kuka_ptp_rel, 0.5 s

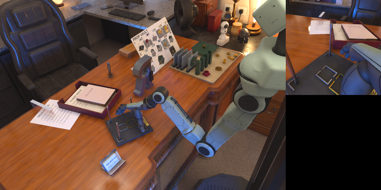R joints 21 13 120 18 -90 26, 630 -91 42, 24 44 -87, 87 -49 -1, 115, tips 19 -44 126, 27 155 126, 5 156 127, -16 156 122. Torso joints 477. Base. Camera 266 708 983, 24 -72 -65, -97 -25 -8

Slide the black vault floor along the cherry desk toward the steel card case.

PTP_REL {A1 1.11, A2 -4.60, A3 6.36, A4 -4.75, A5 -0.13, A6 5.12}
SET_thumb({thumb_x 1.4, thumb_y -0.8, thumb_z -0.3})
SET_base({forward 0.2, left 0.0, turn_left -0.05})
